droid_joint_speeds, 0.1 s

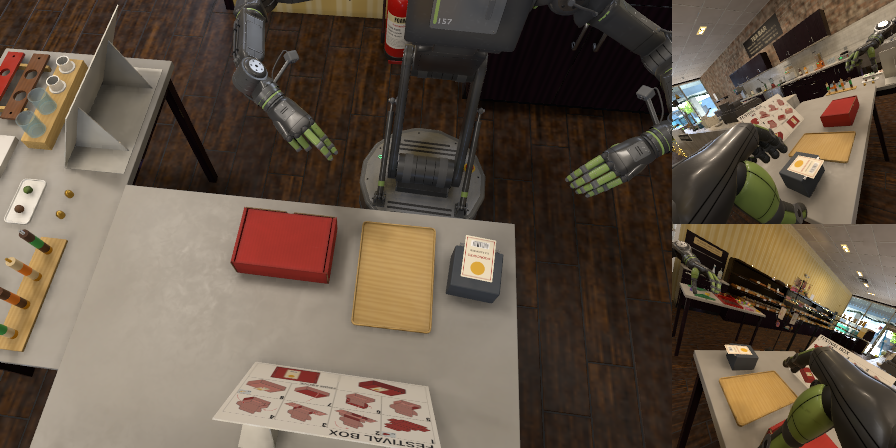R joints 1 76 -1 105 130 -50 -45, 431 -297 1038, 12 51 -85, 66 60 45, 96, tips 15 -12 123, 24 105 125, 6 106 126, -10 40 66, -21 39 60. L joints 4 63 8 105 115 -62 -36, 431 302 1043, 12 -51 -85, -65 60 -46, 67, tips 15 -6 124, 21 -88 126, 4 -88 125, -12 -88 122, -28 -90 109. Torso joints 458. Base. Camera 1091 -106 2011, -42 -11 -90, -17 98 -4

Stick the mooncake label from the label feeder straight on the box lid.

[0.02, -0.02, -0.02, -0.04, 0.01, -0.03, -0.02, 0.00, 0.000, 0.000, 0.000, 0.000, 0.000, 0.000, 0.000, 0.000, 0.000, 0.000, 0.000, 0.000, 0.000, 0.000, 0.000, 0.03, 0.00, -0.04, 0.01, -0.02, 0.02, 0.03, 0.30, 0.000, 0.000, 0.000, 0.000, 0.000, 0.000, 0.000, 0.000, 0.000, 0.000, 0.000, 0.000, 0.000, 0.000, 0.000, 0.000, -0.074, 0.180, 0.06]
